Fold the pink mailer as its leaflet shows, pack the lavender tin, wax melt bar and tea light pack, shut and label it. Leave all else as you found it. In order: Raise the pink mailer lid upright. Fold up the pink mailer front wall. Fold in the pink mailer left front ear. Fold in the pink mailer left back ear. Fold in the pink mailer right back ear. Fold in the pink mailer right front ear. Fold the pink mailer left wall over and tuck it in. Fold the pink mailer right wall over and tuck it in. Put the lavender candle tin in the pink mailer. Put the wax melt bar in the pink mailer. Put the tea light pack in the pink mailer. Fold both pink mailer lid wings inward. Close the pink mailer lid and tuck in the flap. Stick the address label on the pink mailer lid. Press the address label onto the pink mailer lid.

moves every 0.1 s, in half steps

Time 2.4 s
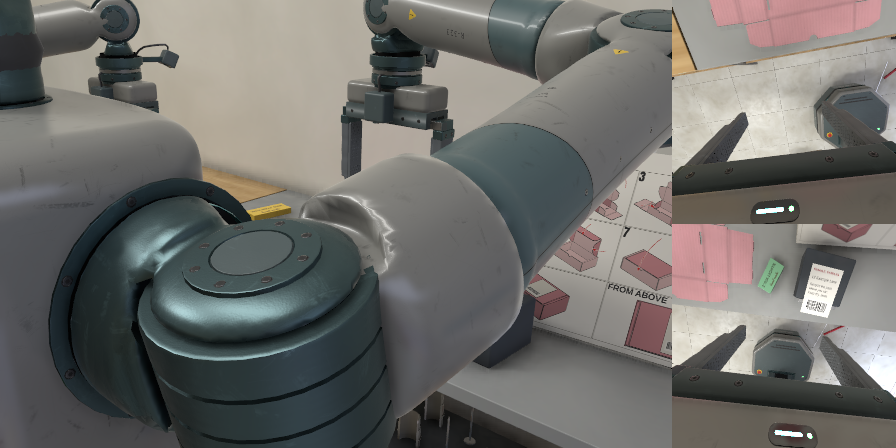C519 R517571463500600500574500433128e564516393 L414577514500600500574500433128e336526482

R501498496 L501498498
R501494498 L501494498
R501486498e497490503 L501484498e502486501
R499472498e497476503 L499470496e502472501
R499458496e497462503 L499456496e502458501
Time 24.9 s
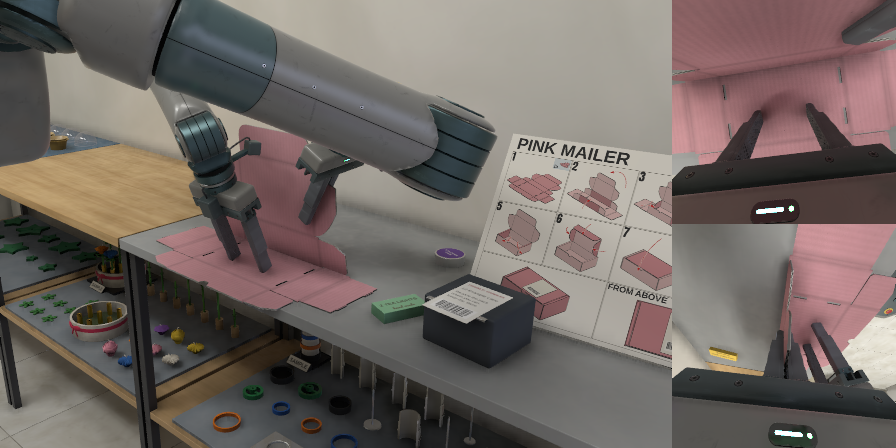C519 R483599537467587536434506425003e527540431 L458620538523593527575500434075e398518581

R463552461504498499500
R474550474506498500500
R485538488
R494526498
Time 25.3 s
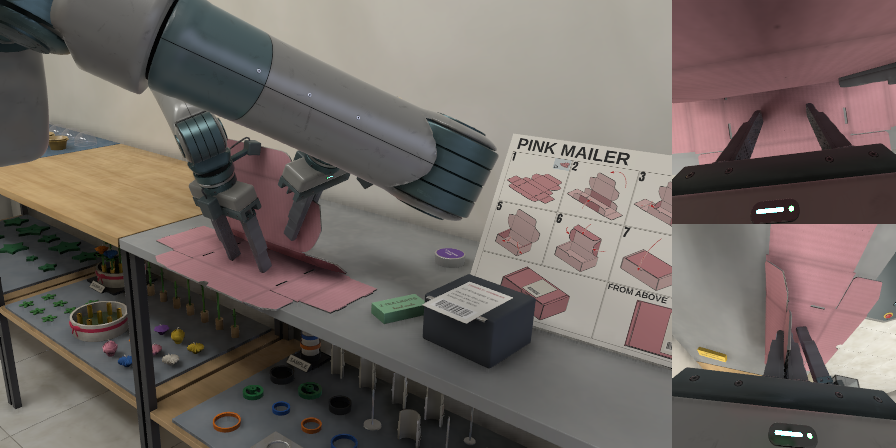C519 R478603532469587538435509425003e527544426 L458620538524593527575500434075e398518581

R509508515496500507500
R524492533491500512500
R540484552488500515500
R554486564488502515500
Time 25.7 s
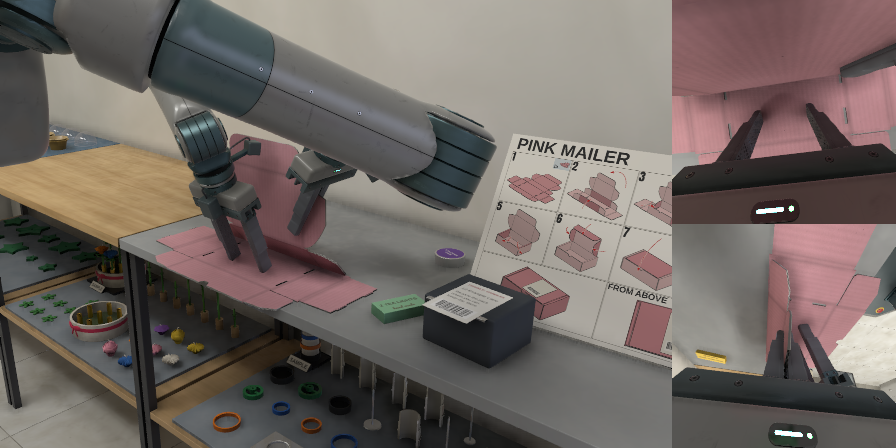C519 R480602533464587533435502424003e527542431 L458620538524593527575500434075e398518581

R557504569485502517500
R556520562483502518500
R554528533477502523500
R550528497473502526522
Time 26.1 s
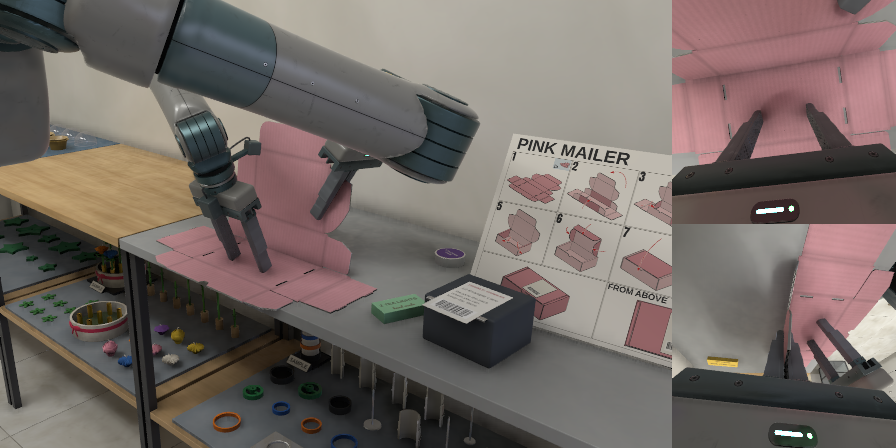C519 R490599545454586522436485425003e524539446 L458620538523593527575500434075e399518581

R568522462475502524500
R584500448482502522516
R596486440486500515500
R594486442489500510500
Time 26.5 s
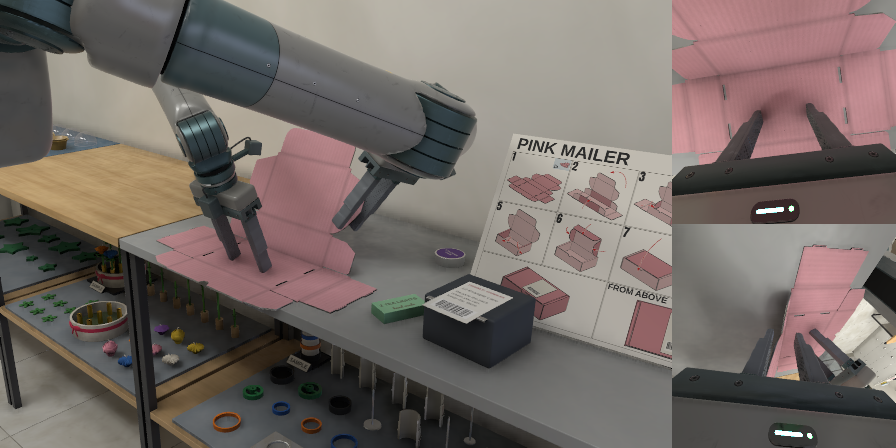C519 R504601537443581511438466429036e524537447 L458620538523594527575500434075e398518581

R566492459
R536496480497500503500
hold
hold
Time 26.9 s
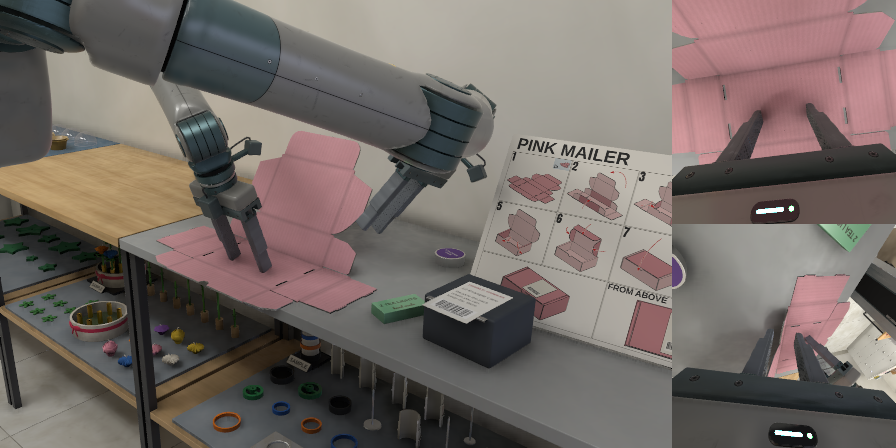C519 R512600532441580509439463430036e525536446 L458620538523594527575500434075e398518581

hold
R500502500
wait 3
R499502502
hold
hold
R496502493506488491500 L498516501e502502499
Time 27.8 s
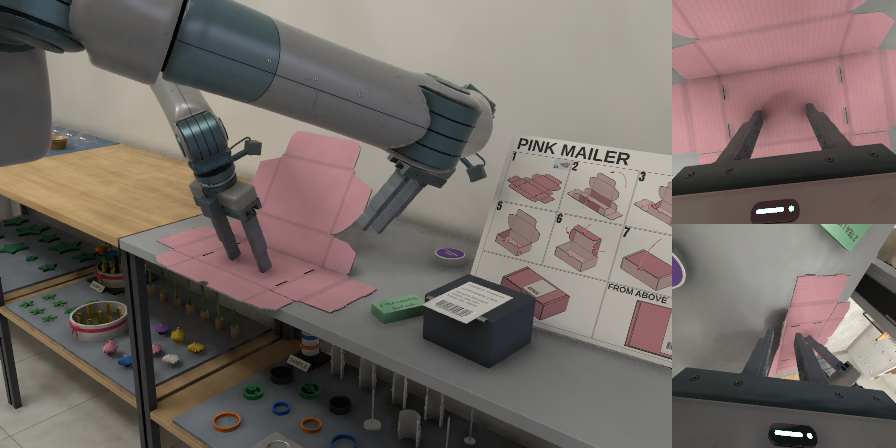C519 R512600532441580508439462430036e525536446 L458620538523594527575500434075e398518581

R492502483515478483500 L494494500
R488500476522470479500 L480480497
R484496475524468479497 L463468492501500498495
R480492474522466479500 L450464485502502494500
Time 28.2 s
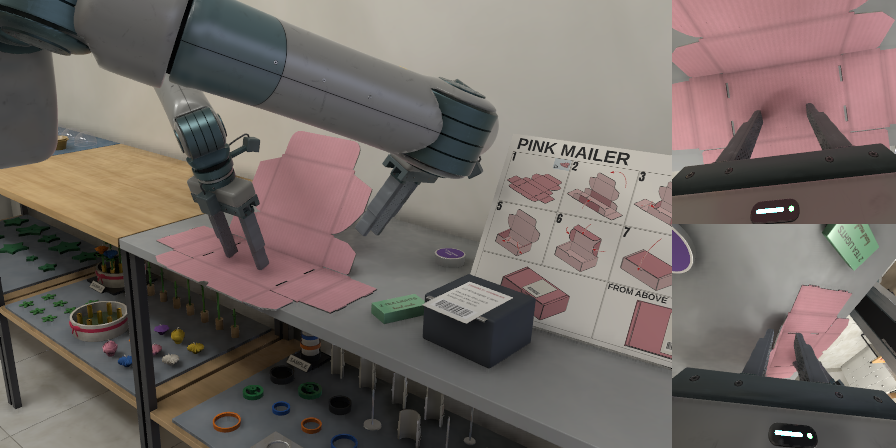C519 R512600529448585509448477418033e528535439 L456617538523594526575500434074e397515582

R480494474522466479500 L445472480501504490488
R483498477522466479500 L450486477502506486500e474508514
R486500476522466479500 L459496475503508482491
R485500478522466479500 L465502474503508480500
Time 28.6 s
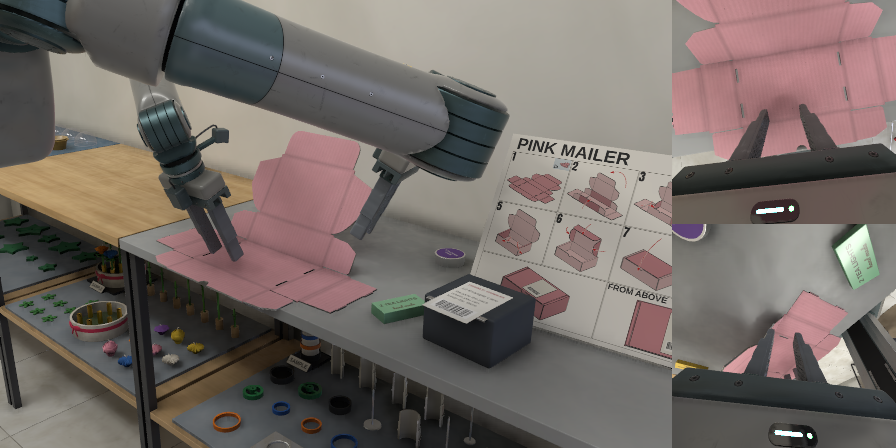C519 R509600525457590511462493408033e530534432 L448614535529592526573496432053e392516585

R483500477522466479500 L468504473503508480492
R483500479522466479500 L468504473503508480500
R478498480520466478500 L470504472503508480491
R477500484520466478500 L468504473503508480500
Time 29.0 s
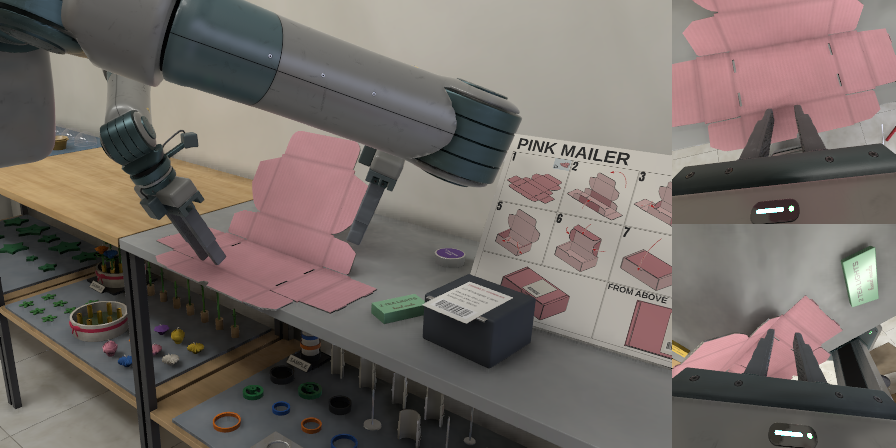C519 R506600521468593516486512402033e531534425 L442614529543586526568488428036e388524586

R474500487518466480504 L470504473504510478491e460556502
R471502490516464479500 L470504473504510478500e444570502
R466502495514462479510 L470504473501508480492e430580498
R455504505512462478500 L468504473501508480500e422580496
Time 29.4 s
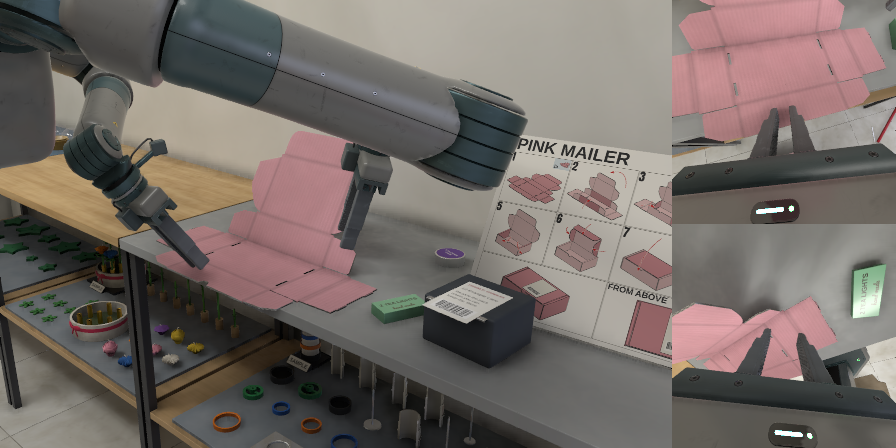C519 R501600519476595520510522403045e531534422 L437615525555580525562481424019e379536585

R449506514507462479510 L468504473504508478491e419580493
R438508525502460478500 L470504473504508478500e414578488
R434510532500460477510 L470504473504508478490e408574486
R428512537497460479500 L469508475504508478500e405568483
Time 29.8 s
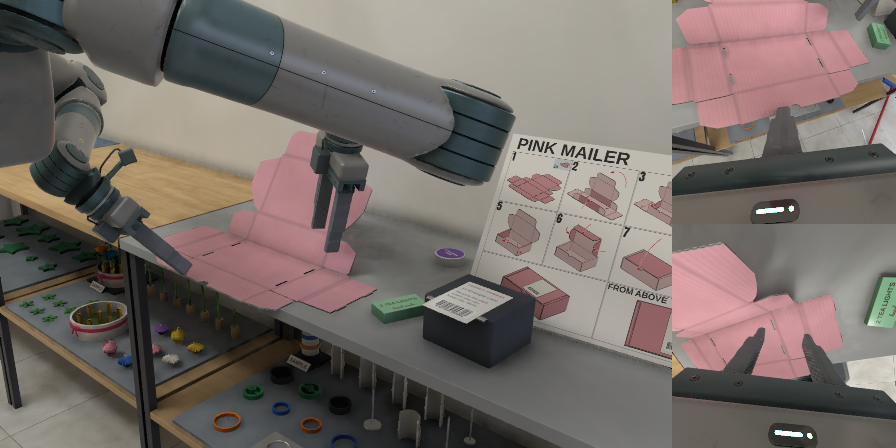C519 R492602522485597518536522409065e530535430 L432616520566572523555475421000e364550583

R428512537495462478510 L471514476503508480500e404562481
R430514540495462478500 L478530480502508484500e410556479
R432522540493460478507 L487544488e423546478
R443548545491462479500 L497552497502502494500e451532483
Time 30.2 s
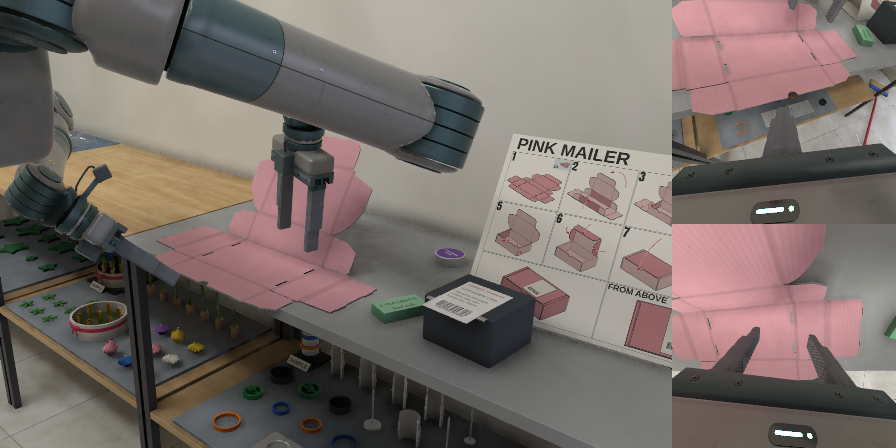C519 R479605529494599512559513420082e525536447 L428621517573565521549471418000e349561579

R456572549489464479500 L507548506e478516490
R470586544490472483500 L515530512e498498501
R481586534491478487500 L521512516e506488510
R491570520496488493500 L522498518e509482513
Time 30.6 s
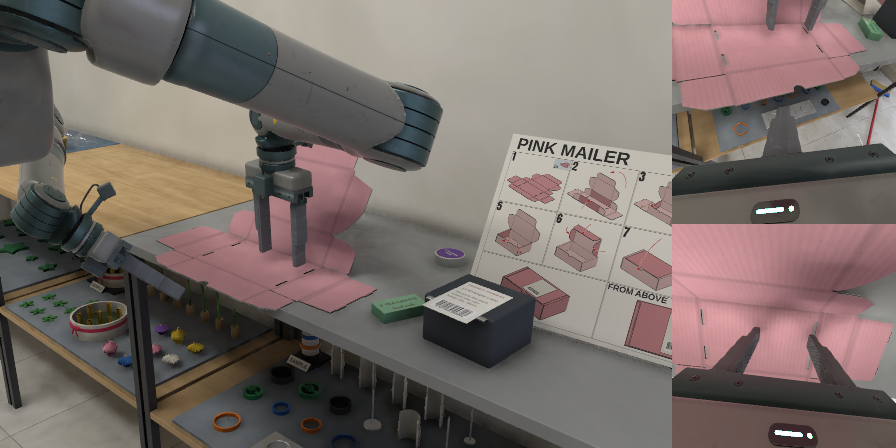C519 R473618538503600505574501432082e516541463 L430627519574564521549470418000e347562578

R496552507499494496503 L521494516e511482513
R498538499 L515494512
hold
hold
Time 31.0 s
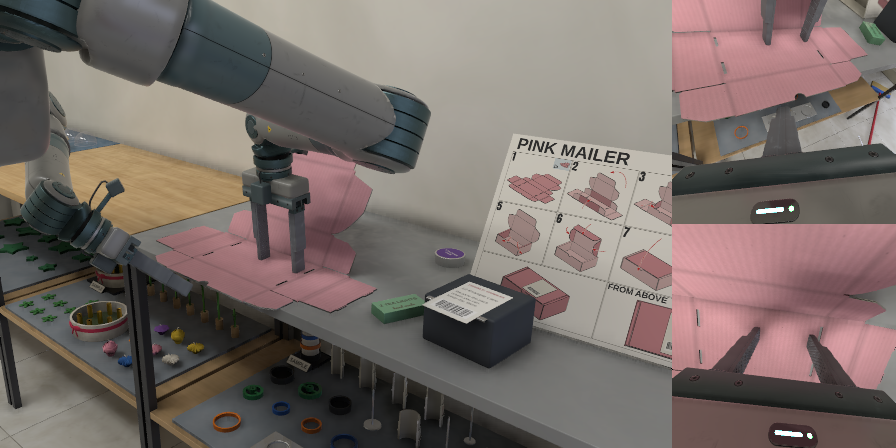C519 R473621539505600505575500434082e514542465 L433626521574564521549471418000e348560580

hold
hold
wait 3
L499500502
L501502502
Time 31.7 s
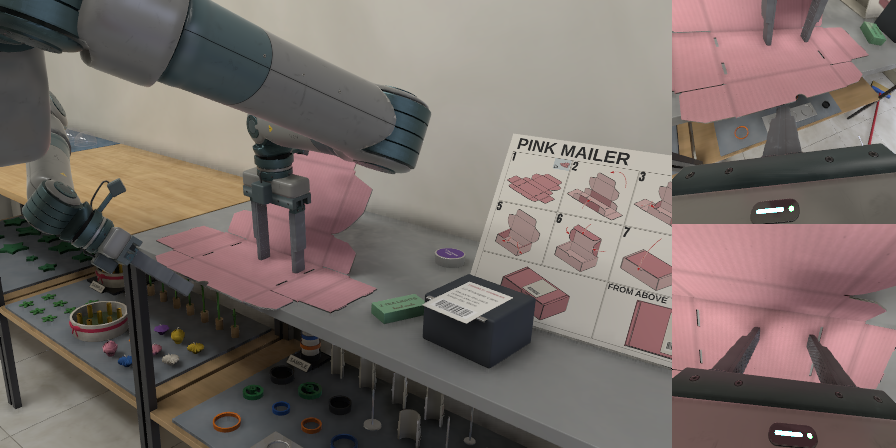C519 R473621539504600504575500434082e514542465 L433626521574564521549471418000e348560580

hold
hold
L499500502
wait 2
L501476504
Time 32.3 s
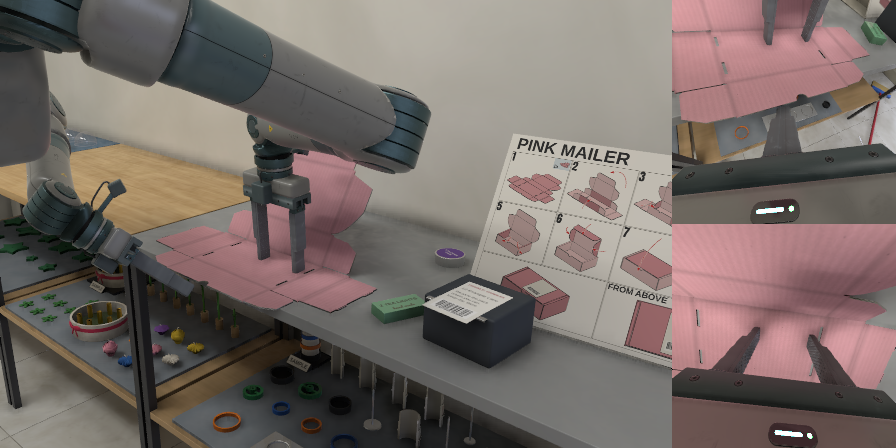C519 R473621539504600504575500434082e514542465 L433627521574564521549471418000e348560580

L502452507498500501500e504474518
L509438515e508464525
L517438523e511458528
L526444534e511456528
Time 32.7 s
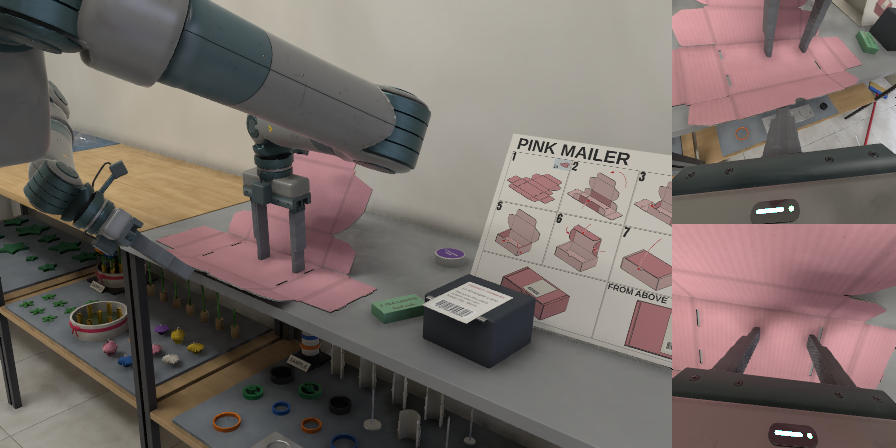C519 R473621539504600504575500434082e514542465 L434619522573565520549470418000e349555583

L536452543e514452526
L545464549e514452524
L551474551e517454523
L553486551e516460519
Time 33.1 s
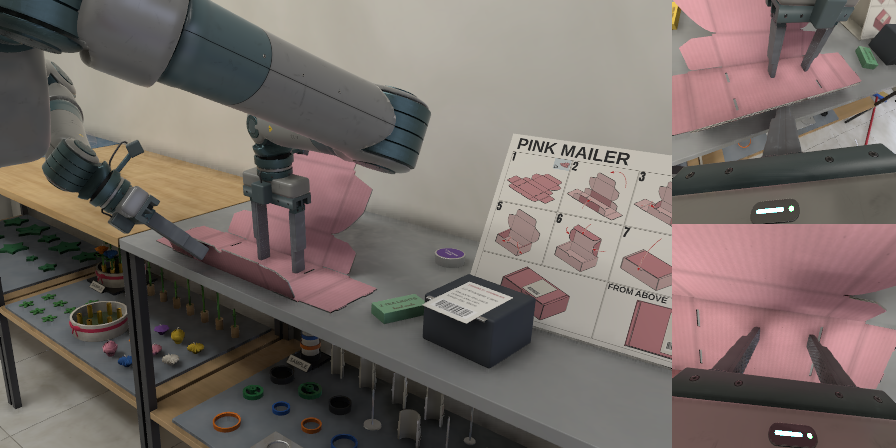C519 R473621539504600504575500434082e514542465 L440611529573565520549470418000e351547588

L552496553e512466516
L547506551e507472512
L542508546e506480508
L531504533e505488505
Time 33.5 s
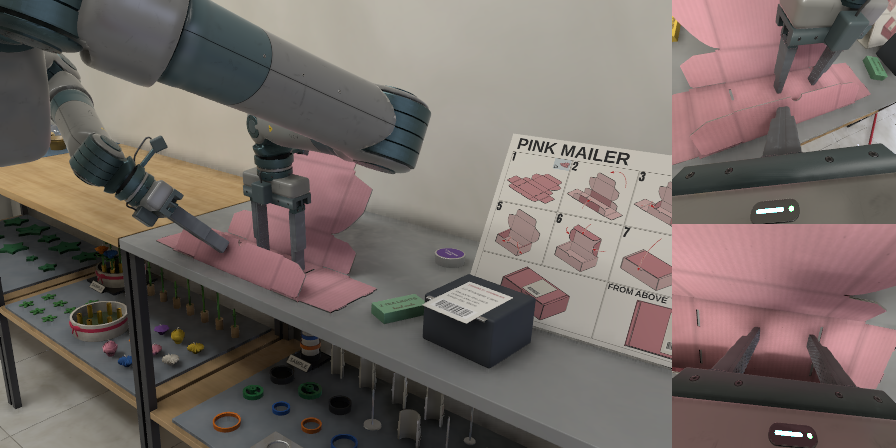C519 R473621539504600504575500434082e514542465 L448612537573565520549470418000e353541590

L514500516e501496502
L487494486e497510497
L463490461e492522492
L444498444e488536484
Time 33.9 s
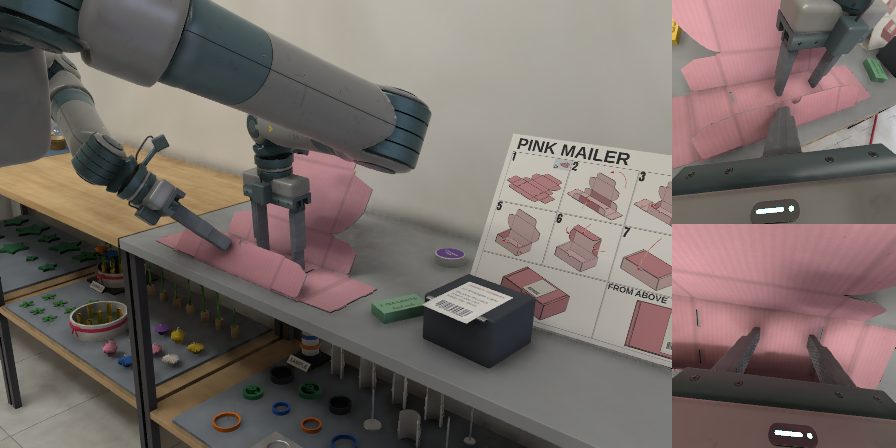C519 R473621539504600504575500434082e514542465 L447611536574564520549470418000e353542590

L434508444e478544482
L417516468e447532490
L404520496498500501500e413508502
L406516521489500510500e406468519
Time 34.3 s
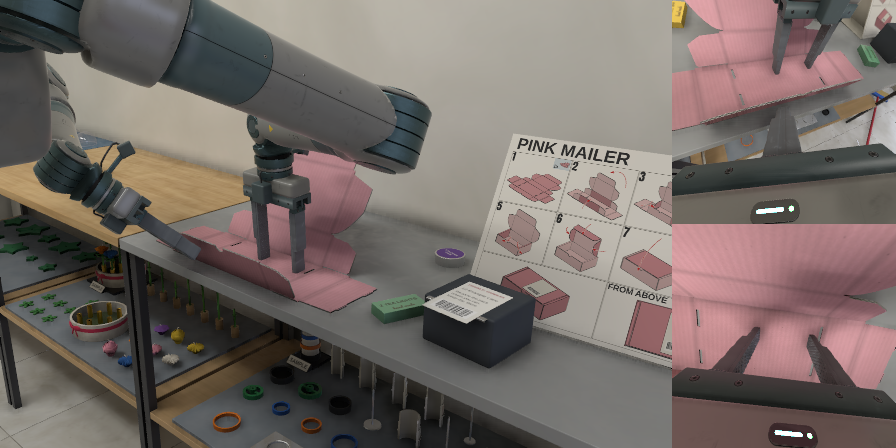C519 R473621539504600504575500434082e514542465 L433613529574565520549470418000e344548588

L422512529478500519500e420434531
L444508531471500525500e448414534
L462508527468500529500
L471506525467500531500
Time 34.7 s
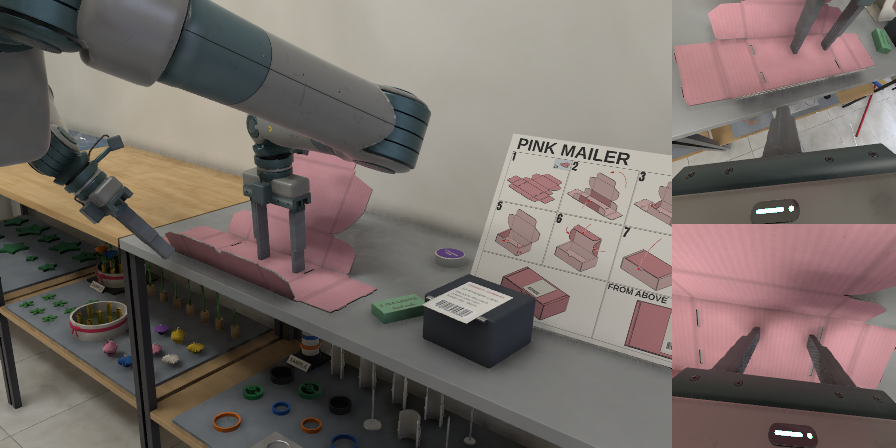C519 R473621539504600504575500434082e514542465 L422615534564576510553465423000e333535593

L474504526467500531500
L474504526467500531500e492412523
L475504524467500531500e494422517
L475504524467500531500e495430513
